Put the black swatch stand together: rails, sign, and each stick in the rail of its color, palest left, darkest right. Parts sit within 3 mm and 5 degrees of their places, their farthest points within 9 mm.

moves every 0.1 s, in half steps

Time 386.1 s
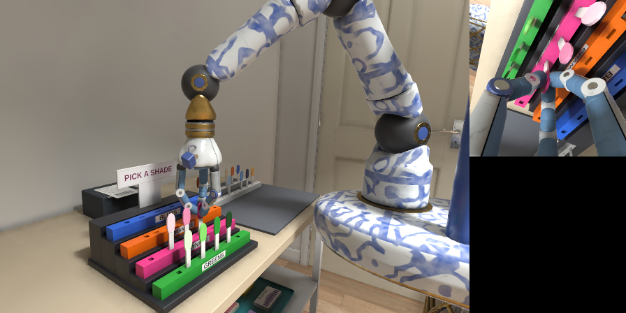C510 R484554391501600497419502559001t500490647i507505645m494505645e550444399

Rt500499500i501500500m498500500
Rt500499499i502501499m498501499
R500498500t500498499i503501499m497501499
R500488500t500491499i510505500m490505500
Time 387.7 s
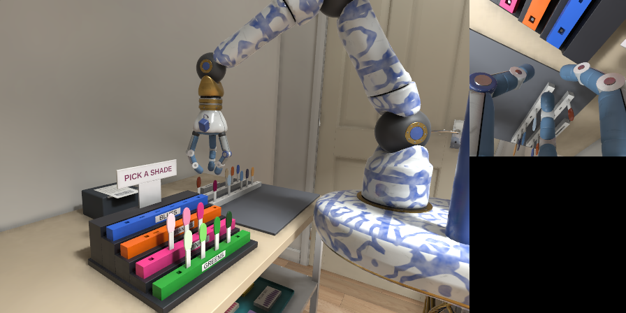C510 R486541435500600498418501557035t500474647i521512646m478513646e555439414

R500514620503496501500
R501518615
R502522606504498500500
R501528583
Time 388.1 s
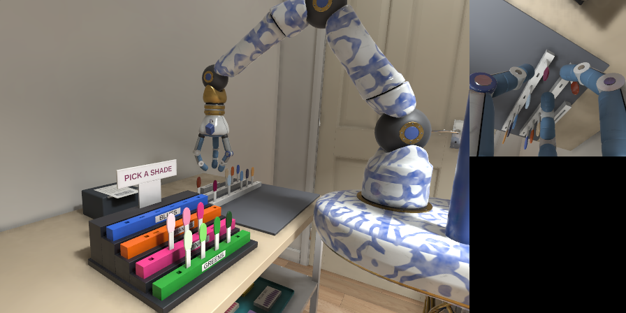C510 R487546458500600500417500555035t500474647i521512646m478513646e550443423

R502534555
R500534528
R499528509
R500516500
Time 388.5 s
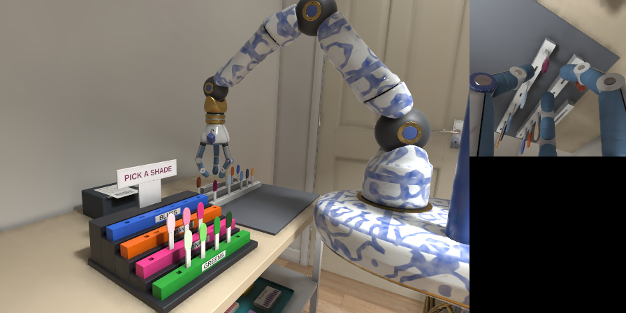C510 R487552463500600500417500555035t500474647i522512646m478513646e547446427

hold
hold
R500500500
R500502500t500504499i499499500m502499500
R499512498t500506499i497498500m504498500
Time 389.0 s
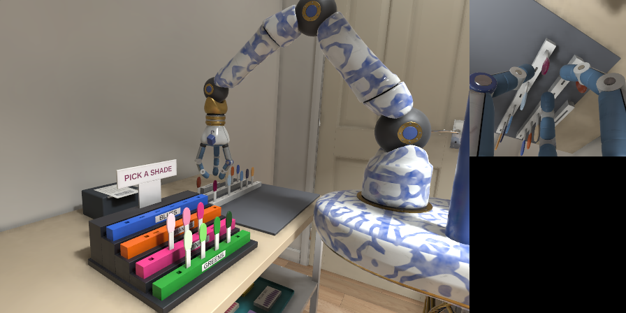C510 R488553463500600500417500555035t500475647i521512646m478513646e546446427

R499524498500498500500
R499532498t500505500i497498500m504498500
R501532497t500504500i497498500m504498500
R501526497t500504500i497498500m504498500
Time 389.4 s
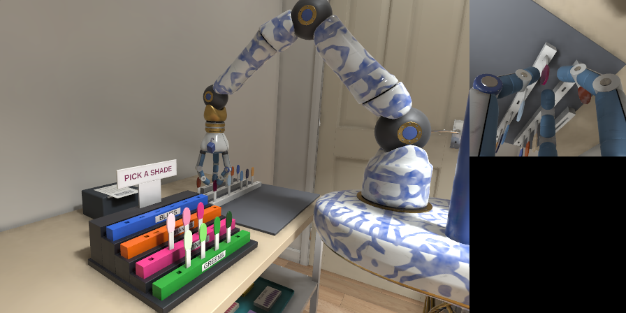C510 R487558463500600500416500555024t500481646i518510646m482510646e544448428

R500516500t500504500i497498500m504498500
R500506500t500504500i497498500m504497500
Rt500504500i496498500m504497500
R500500500t500504500m504497500
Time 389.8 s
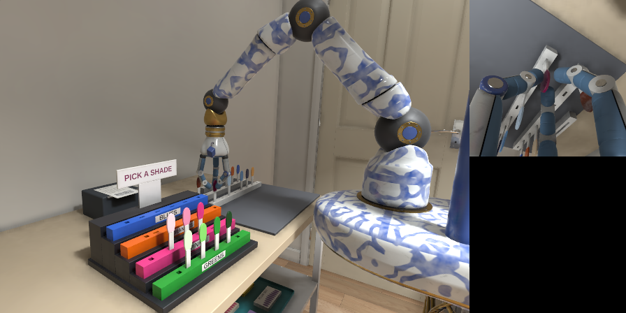C510 R488561463500600500416500555014t500486646i515508646m487508647e543449428

Rt500504500i496498500m504498500
Rt500504500i496498500m505498500
Rt500504500m505498500
Rt500499500i499500500m501499499
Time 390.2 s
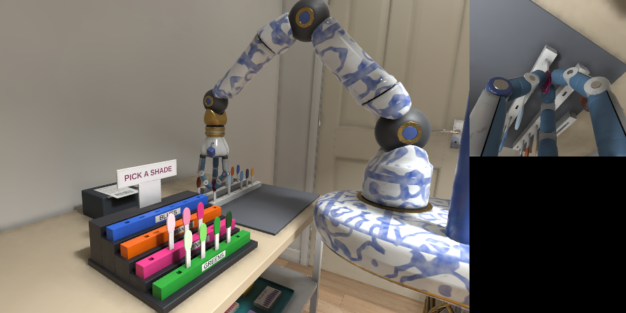C510 R487561463500600500416500555007t500490647i511507647m491506647e543449428

R500498500t500507496i491495495m508494494
R500486500t500514492i483489489m516489488
R502472499t500519488i478486483m521487484
R502454493t500516491i486489490m516489489
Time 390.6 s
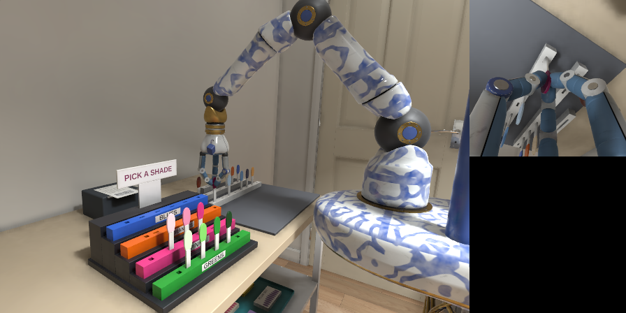C510 R487558463500600500416500555000t500491646i506505644m494504645e544448428

R502442482t500513493i491492493m511491492
R503436452500502500500i492492494
R507438422499502498500i492491493
R507446399497502497500t500514492i491490492m512490491
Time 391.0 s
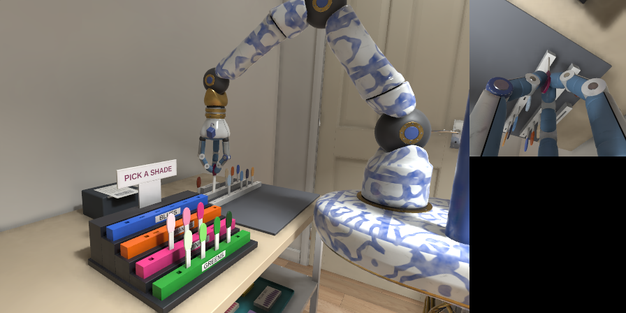C510 R488545453500600500417500555000t500491646i506505644m495504645e551442422

R507456388497504497500t500516491i488489491m513488490
R509464383499504496500t500518489i486488489m515487488
R510470381499504496500t500519488i486487488m516486486
R510478379497504497500e522490457
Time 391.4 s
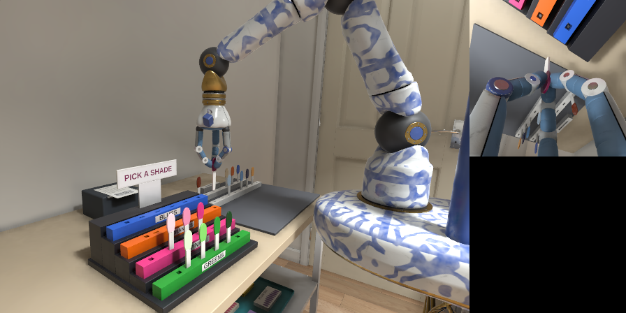C510 R489537429502600499418502558000t500491646i506505644m495504645e558437413

R508486379t500516490i489488491m513487489
R509498388497502497500t500517490i488487490m514486488
R508514403497504497500t500513492i493490494m509489493
R505536430t500515491i492490493m510488492
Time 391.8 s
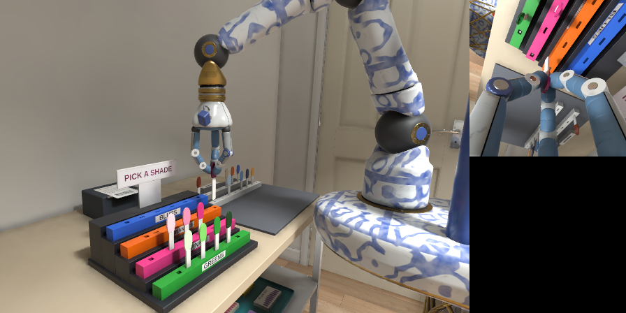C510 R490537406503600498420504560000t500491646i506504644m495504645e560437406

R502550454t500514492i494490494m508489493
R501548480t500516491i492490493m509488492
R500536496
R500518500t500515491i494490494m508489493
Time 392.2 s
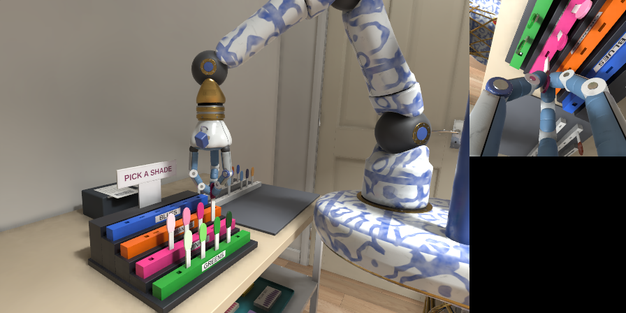C510 R490546399504600497420505560000t500490646i506504644m494504645e556439403

Ri494490495
Rt500516491
hold
hold
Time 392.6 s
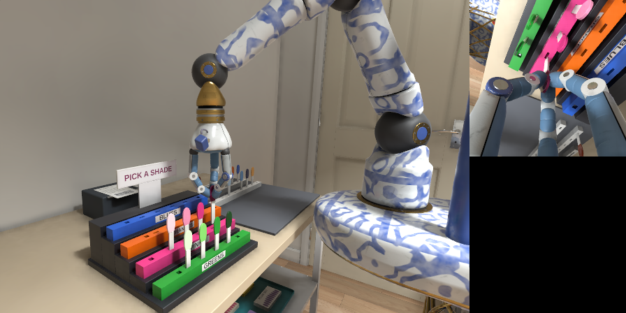C510 R490547399504600497420504560000t500490646i507504644m494504645e555439403

R502504499
R502508499t500517490i495490494m507488493
R502512499
R502512499
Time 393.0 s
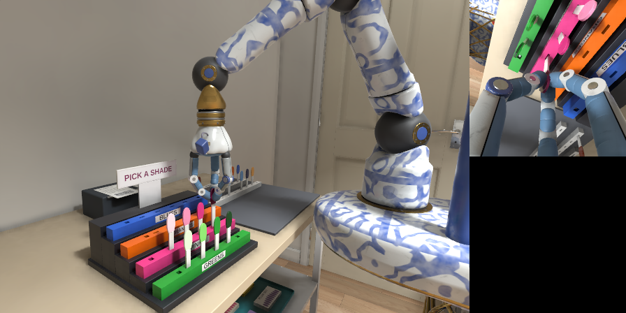C510 R490549399504600497420505560000t500491646i507504644m494504645e555440403

R500510500
R500510500i496490496m506488494
R500512500
R500512500
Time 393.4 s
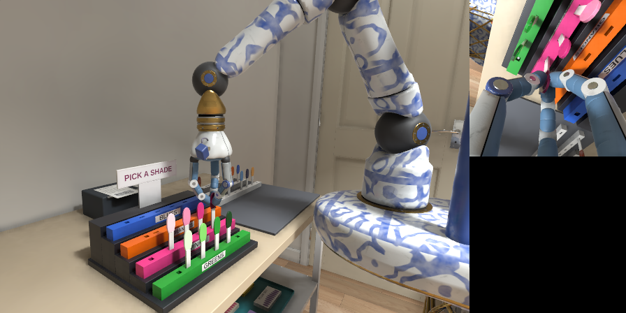C510 R490551399504600497420504560000t500491646i507504644m494504645e554440403

R500512500501498502500
R502512499501496502500
R502510499
R500508500
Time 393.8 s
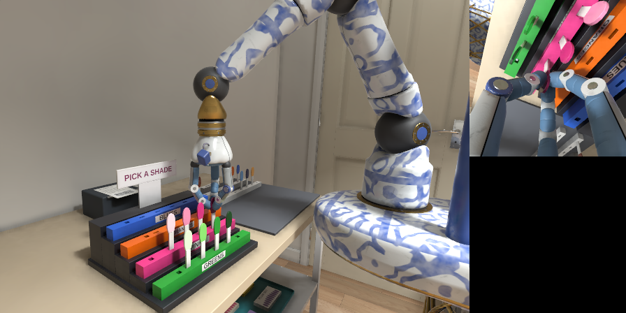C510 R490554399503600498419504558000t500491646i507504645m494504645e553441402

Rt500518489i497489495m506488494
R500500500i496489495m507487493
Rt500519488i495488494m508487492
hold
Rt500518489
hold
Rt500517489m507486492
Rt500514492i495493496m507492495
R500498500t500506497i499496498m502496498
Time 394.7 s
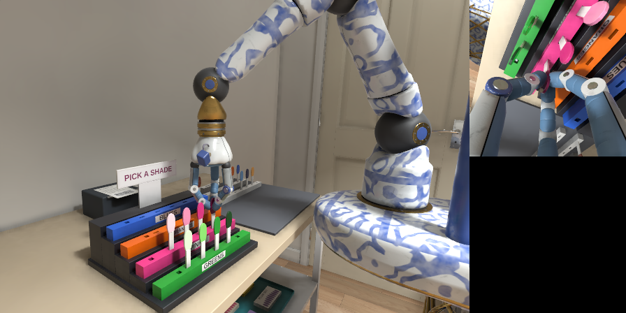C510 R490554399503600498419504558000t500490646i507504644m494504645e553441402

Rt500499500i501500500m499500500
Rt500499500i501500500m499500500
Rt500499500i502501500m498501500
Rt500499500i502501500m498501500
R500498500t500495499i505503500m494503500
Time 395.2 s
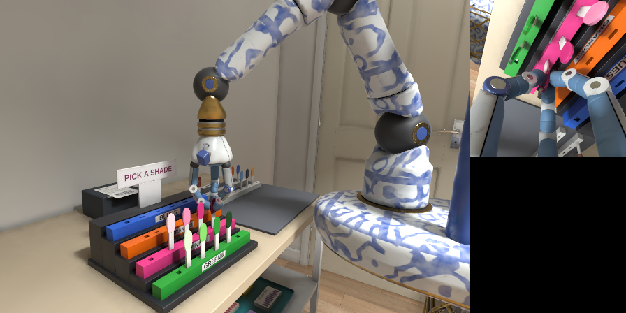C510 R490554399503600498419504558006t500487647i509506645m492505645e553441402

R500488500t500488499i511506501m488506500
R500474500t500487500i512507502m487507501
R501460502t500491501
R500452506m494503501
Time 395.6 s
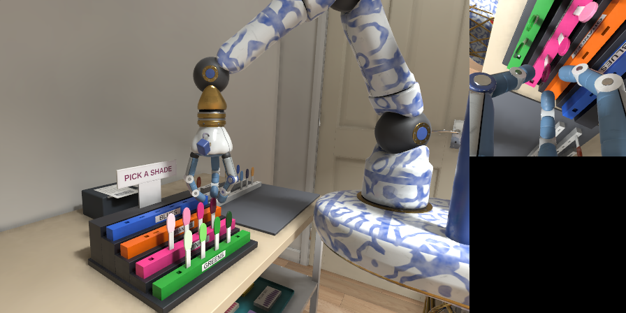C510 R490547399503600498419503559033t500475646i520512646m480512646e555439403

R502456529
R502466557500498500500i502500500
R502478589i501500500
R501486611
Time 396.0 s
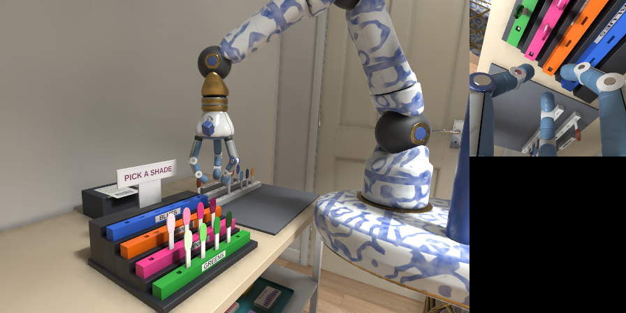C510 R491541413502600497418504558035t500474647i522513646m478513646e559437407

R500492624503500501500
R501496628503498501500
R502498630503498501500
R502500630
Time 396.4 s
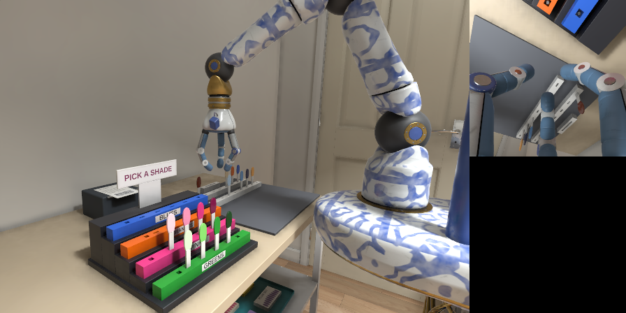C510 R492540440502600498418503557036t500474647i522513646m478513646e558437416

R503502627503500501500
R503504627503498501500
R501506628
R501508628503498501500
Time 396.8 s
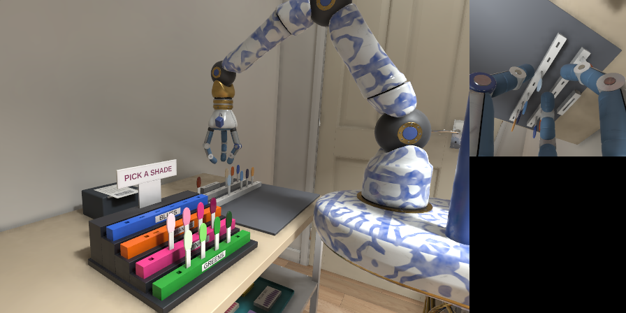C510 R494541467502600498417502556036t500474647i522513646m478513646e554441426

R501508628
R503510627503500503500
R503514625
R502518619
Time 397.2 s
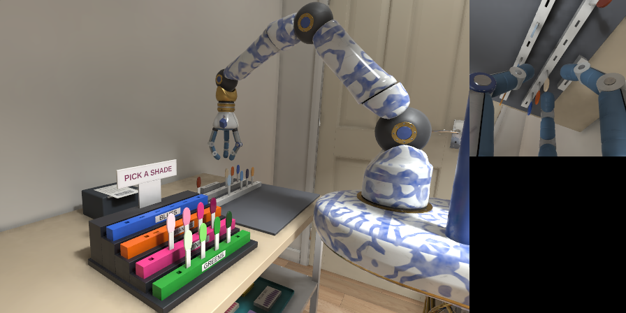C510 R495544494501600499417501556036t500474647i522513646m478513646e549448439

R502526595503498501500
R502532568
R500532534
R500528511501500502500
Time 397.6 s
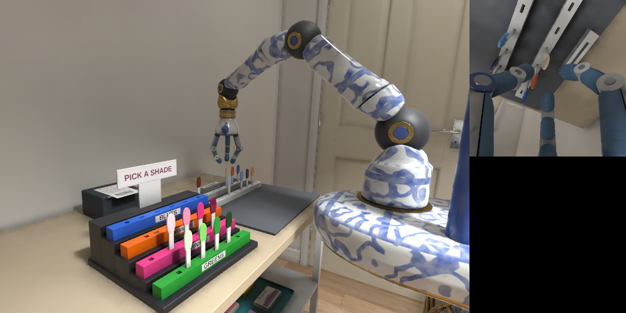C510 R496550506500600500416500555036t500474647i522513646m478513646e545456449

R500518500
hold
hold
hold
R499514498t500506500i496498500m504498500
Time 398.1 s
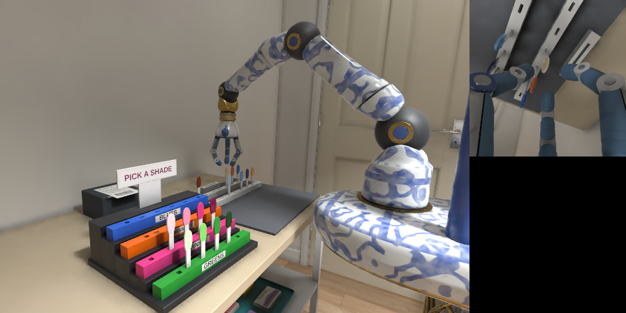C510 R496552506500600500417500555036t500474647i522513646m478513646e545457449

R499528496e488510496
R499538496i496498500
R501536497t500506500i496498500m504498500
R502528499t500505500i496498500
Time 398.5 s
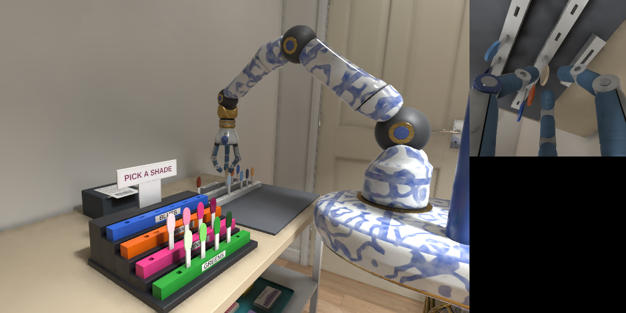C510 R496559505500600500417500555025t500480647i518510647m482511646e543459449

R500518500t500505500i496498500m504498500
Rt500506500i496497500m504498500
R500502500t500505500i496497500m504498500
Rt500505500i496497500m504498500
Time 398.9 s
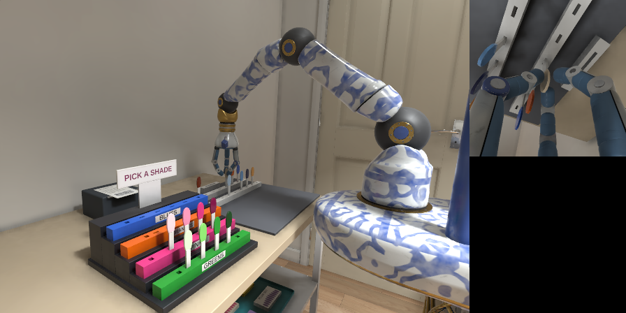C510 R496561505500600500417500555013t500488647i514508647m486508646e542460450

Rt500506500i495498500m504498500
Rt500505500i495498500m504498500
Rt500501499i499500499m504497500
Rt500507495i492494494m508494495
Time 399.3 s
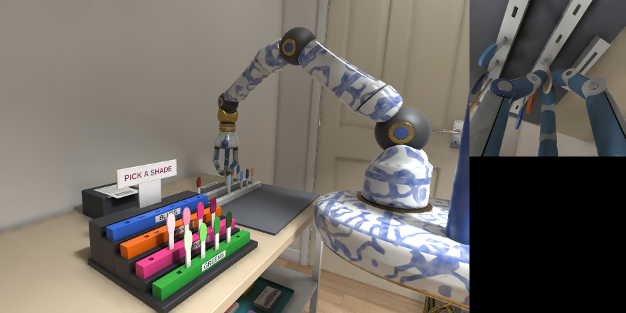C510 R496561505500600500417500555007t500491648i510507647m489507647e542460450

R500498500t500514491i484489488m516490489
R500486500t500520488i478485484m521487484
R500472500i482486486m517487486
R499454498i484486487m516487487
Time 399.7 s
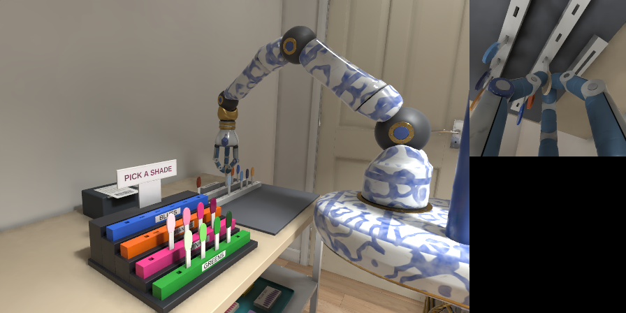C510 R496558505500600500417500555000t500492646i505505644m494506644e543459449

R499438492
R495430470i485486488m515487488
R488434445
R481444415499502498500
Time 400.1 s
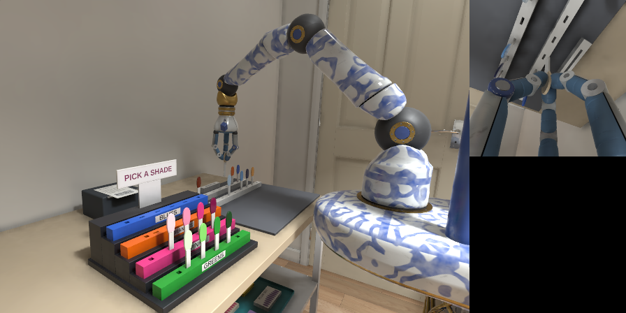C510 R494545499499600500417499555000t500492646i505505644m494505644e547452443

R476454396
R474462386499502498500i486485488m514486488
R475470383497502497500
R474476381
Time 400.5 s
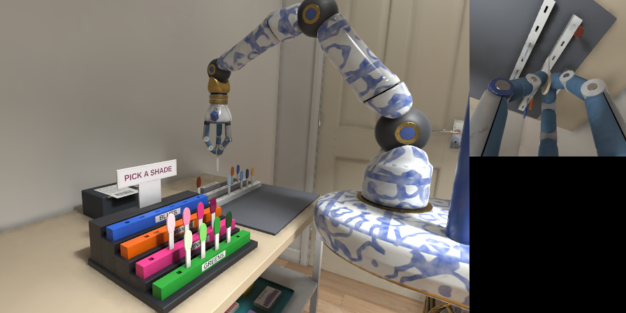C510 R488537476501600500418500557000t500492646i505505644m494505644e549445431

R472480382
R474482381499502498500t500519488i487484488
R474484381
R474486380497502499500
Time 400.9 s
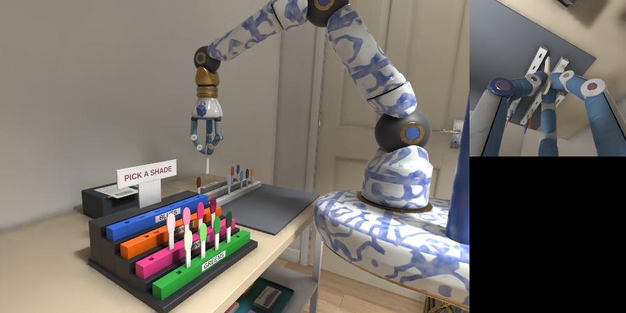C510 R482533451502600500418501557000t500492646i506505644m494505644e551442421

R474486380
R472488382497502499500
R472490382t500520488i488484489m513486489
R474494380497502499500e485512454
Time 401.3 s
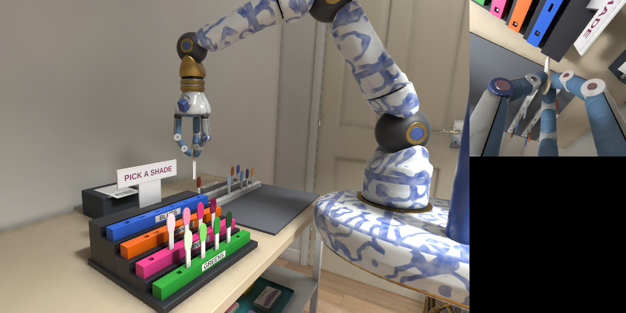C510 R475530426502600499419502558000t500492646i506505644m494505644e550442412

R474496380e482516451
R474498380497502499500
R472504382
R474514386497502499500t500520487i489483489m512486489
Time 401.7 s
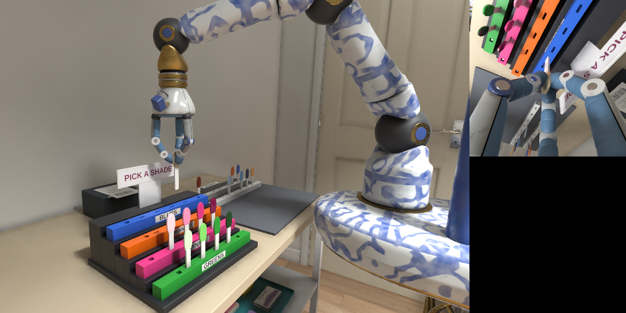C510 R468530401503600498420504559000t500492646i506505644m494505644e545447402

R476524391
R481536415
R488546445
R494544472t500521487i490483490m511486490
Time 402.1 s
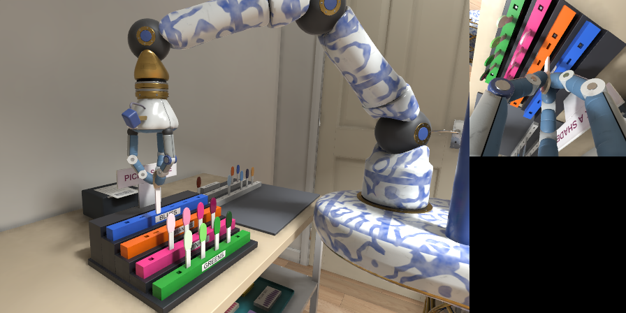C510 R463537383504600498420504560000t500492646i506505644m494505644e539454395

R498532490
R500518500
R501506502500500500500
hold
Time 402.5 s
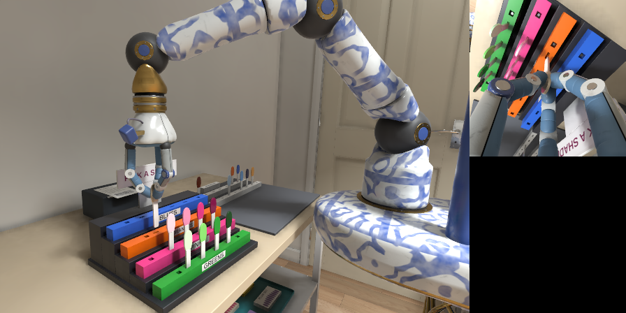C510 R463542382504600498420504560000t500492646i506505644m494505644e538455394

Ri491482490m510485490
hold
hold
R500502500
R499506498
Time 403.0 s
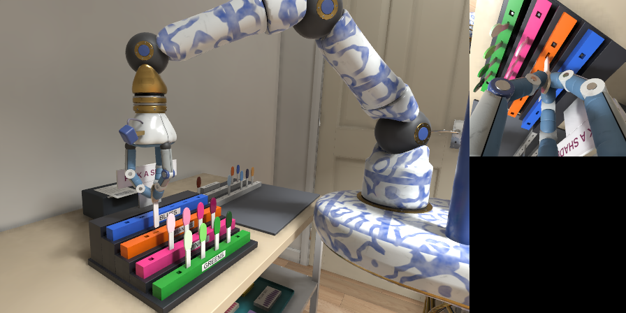C510 R463542382504600498420504560000t500492646i506504644m494505644e538455394

R499510498
R499510498t500522486m509485490
R500512500
R500512500
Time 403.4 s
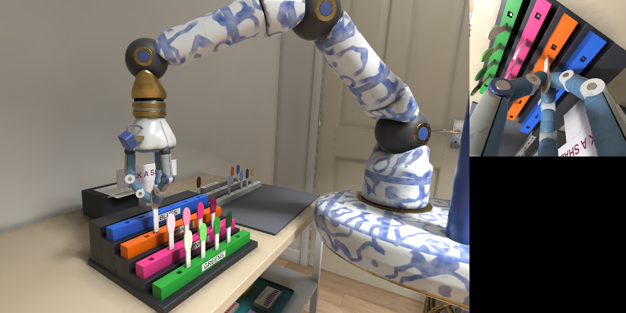C510 R463545382504600498420504560000t500492646i506504644m494505644e537456394

R500512500
R500510500
R502510499501502502500i492483491m508484491
R502512499501504504500
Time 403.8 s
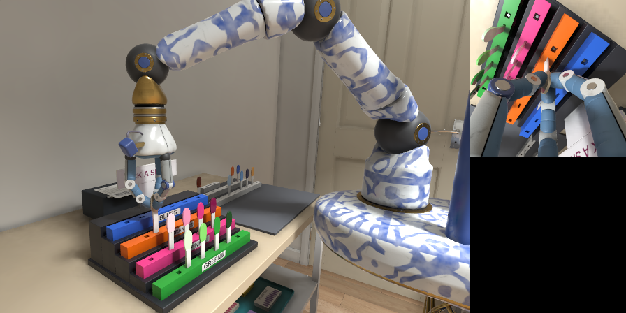C510 R463547381503600498421503561000t500492646i506504645m494505644e537456394

R502512499
R502510499501502502500
R500508500
hold
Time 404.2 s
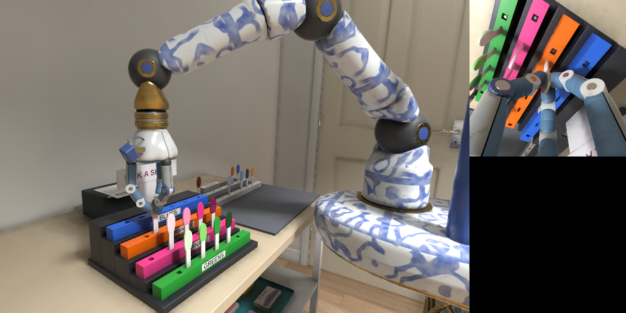C510 R463549381501600498421502562000t500492646i506504645m494504644e537456393

R500500500
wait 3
R501500502
hold
Rt500520487i490488492m509488492
Rt500510495i496494497m504494497
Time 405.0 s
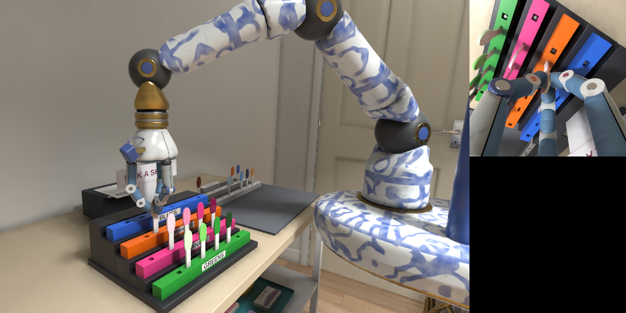C510 R463549381501600498421502562000t500492646i506504645m494505644e537456393

R500498500t500499500i501500500m499500500
Ri501500500m499500500
Rt500499500i502500500m498500500
Rt500499500i502501500m498501500
Rt500497500i504501500m497502500
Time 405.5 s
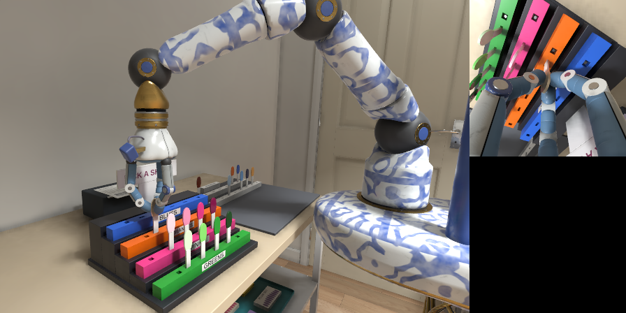C510 R463549381502600498421502562005t500488647i508506645m492506645e537456393

R500490500t500489499i511505501m489505501
R501478502t500485499i514507501m486507501
R501464502t500489499m489505501
R501454504t500495500m494503501
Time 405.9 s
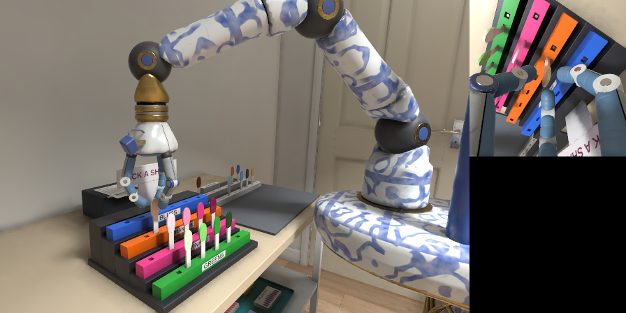C510 R463545382501600498421502562031t500475646i519512646m480512646e538455393

R507456519i503501501
R517466540500498500500
R527478571
R537488597502498499500
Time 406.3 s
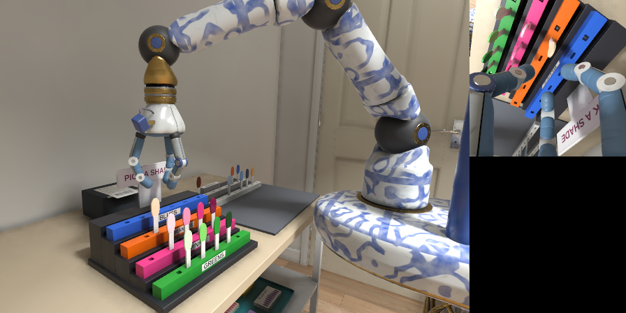C510 R467538390501600498421502561035t500474646i523513647m478513646e543449398

R542494612
R546496617502498499500
R546500617
R546502617500498500500
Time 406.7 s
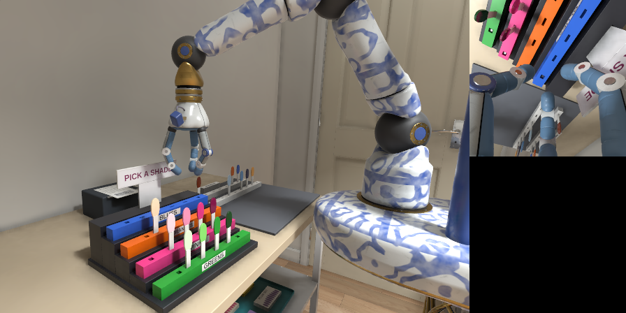C510 R477537413501600499420501560035t500474646i523513647m478513646e551442407

R545504618
R545506618503498501500
R545506618
R545506618502498499500
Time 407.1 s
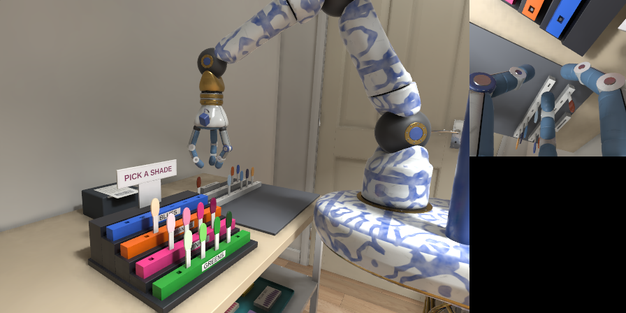C510 R488538438500600499419501559035t500474646i523513647m478513646e557438416

R545506618
R545508618502498499500
R546508617
R546510617502498499500
